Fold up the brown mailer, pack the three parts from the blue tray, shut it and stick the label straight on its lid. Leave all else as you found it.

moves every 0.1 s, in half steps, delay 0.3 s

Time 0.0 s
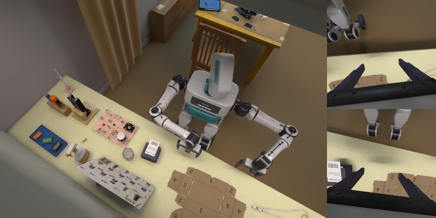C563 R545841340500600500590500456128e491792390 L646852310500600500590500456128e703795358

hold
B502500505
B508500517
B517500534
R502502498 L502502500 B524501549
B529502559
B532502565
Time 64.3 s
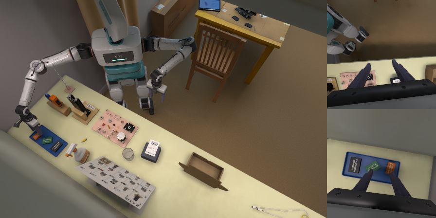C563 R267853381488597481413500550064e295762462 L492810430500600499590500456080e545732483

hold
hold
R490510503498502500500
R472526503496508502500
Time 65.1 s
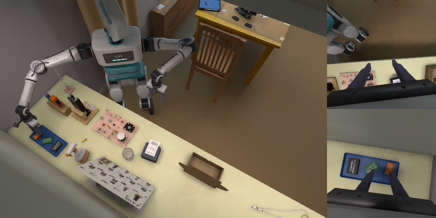C563 R264856381487597480415500552055e296764461 L492810430500600499590500456080e545732483

R488562501
R498542498
R500524500
hold
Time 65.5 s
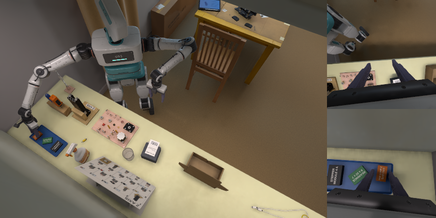C563 R253871382481595474420500560055e298772458 L492810430500600499590500456080e545732483

hold
hold
R500500500500500500484
hold
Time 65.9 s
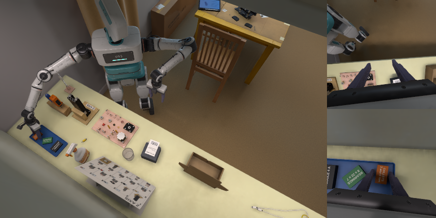C563 R253877382481595474420500560055e300776455 L492810430500600499590500456080e545732483

hold
hold
hold
hold
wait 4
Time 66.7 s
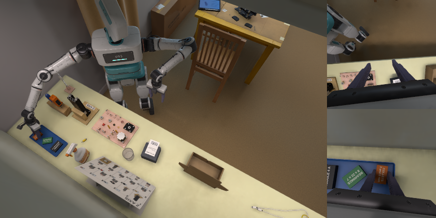C563 R253877382480595474420500560041e300776455 L492810430500600499590500456080e545732483

R500484500
R502466500500502500500
R510454496500510500500
R521452489500522500500
R543466480502542500500e506480492
R561486473502560500500e522496467
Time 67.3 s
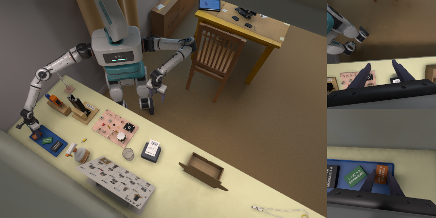C563 R253874382480595474421500561042e299773457 L492810430500600499590500456080e545732483

R568500469500568500500
R567504469500568502500
R553514475500554500500
R537528484500538500500
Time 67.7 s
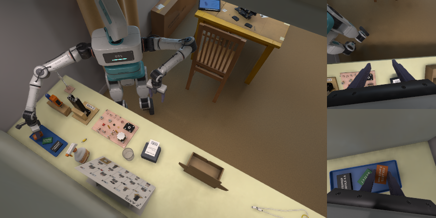C563 R262867378474595482442500581042e300769455 L492810430500600499590500456080e545732483

R520530493500520500500
R508526496498506500522
R500514500
hold
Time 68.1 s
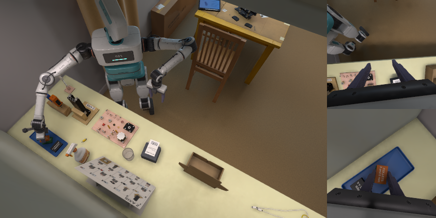C563 R274870373468595494479499598042e311772443 L492810430500600499590500456080e545732483

hold
hold
hold
hold
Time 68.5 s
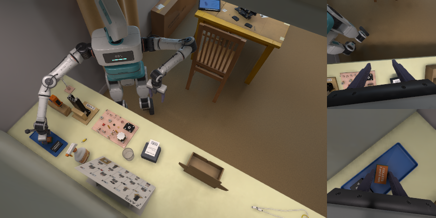C563 R275873373468595494482500598062e313775441 L492810430500600499590500456080e545732483

hold
R500516500
R500528500500500500482
R502522498
hold
R500500500
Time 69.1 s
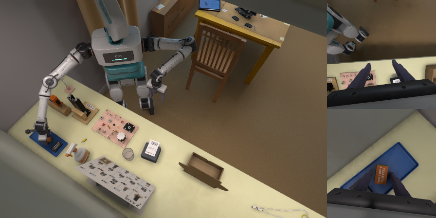C563 R275876373468595494482500598064e313776441 L492810430500600499590500456080e545732483

hold
hold
R500484500500500500497
R500466498500498500500
R510452494500488500500
